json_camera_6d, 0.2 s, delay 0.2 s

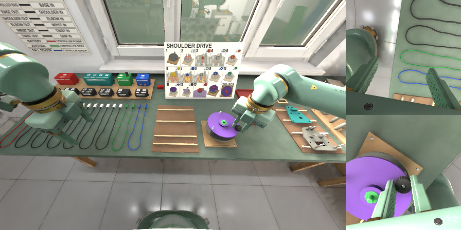R 267 48 465, 0 63 78, 72 54 -43, 24. L -298 49 376, 0 63 78, 9 -77 63, 77. Base. Head 0 51. Camera 495, 0 -63 -78
{"right": {"position": [0.267, 0.048, 0.465], "rotation": [0.690, -0.563, 0.456, 0.724, 0.538, -0.432], "gripper": 0.024}, "left": {"position": [-0.298, 0.049, 0.376], "rotation": [-0.996, -0.070, 0.055, 0.089, -0.774, 0.627], "gripper": 0.077}, "base": [0.000, 0.000, 0.000], "head": [0.000, 0.891]}

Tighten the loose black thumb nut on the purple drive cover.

{"right": {"position": [0.267, 0.050, 0.463], "rotation": [0.998, 0.054, -0.040, -0.067, 0.771, -0.633], "gripper": 0.000}, "left": {"position": [-0.298, 0.049, 0.375], "rotation": [-0.996, -0.070, 0.054, 0.089, -0.775, 0.626], "gripper": 0.077}, "base": [0.000, 0.000, 0.000], "head": [0.000, 0.891]}
